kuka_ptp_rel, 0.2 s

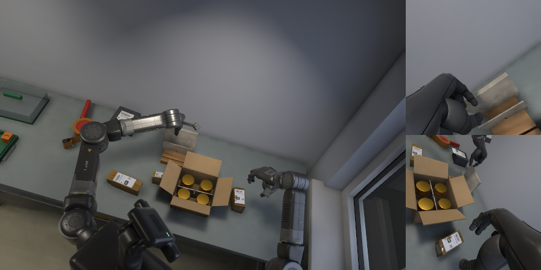R joints 92 32 -60 67 96 -84 -32, 598 -152 261, 0 0 -100, 39 92 0, 55, tips 15 12 125, 24 82 126, 6 82 126, -10 40 66, -21 39 59. L joints 103 41 -95 76 64 -72 62, 659 292 191, 0 0 -100, -93 -38 0, 6, tips 15 -32 124, 16 -61 126, 7 -44 74, -10 -40 66, -21 -39 59. Torso joints 244. Base. Camera -179 -203 1387, 58 25 -77, 57 -81 16

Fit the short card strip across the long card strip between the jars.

R: PTP_REL {A1 0.01, A2 -0.03, A3 -0.01, A4 -0.06, A5 0.00, A6 0.00, A7 -0.03}
R: GRIP(55.4)
L: PTP_REL {A1 -1.76, A2 0.03, A3 -0.24, A4 0.20, A5 -1.28, A6 1.35, A7 1.07}
L: GRIP(9.5)
L: SET_thumb({thumb_x 0.0, thumb_y 2.9, thumb_z -0.2})
L: SET_index({index_x 0.1, index_y -2.6, index_z 0.1})
